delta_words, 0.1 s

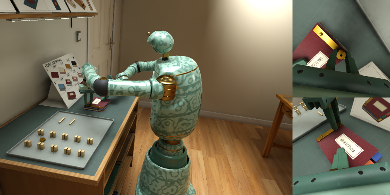R -228 594 1397, -52 56 -65, -78 0 63, 0. L -301 588 1302, 0 100 1, -90 1 -43, 24. Base. Camera 632, 4 37 93, 99 -11 0

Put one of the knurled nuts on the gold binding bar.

R down 8 tipaway 1 tipright 1 open 1 L down 3 tipaway 0 close 24 B500500500
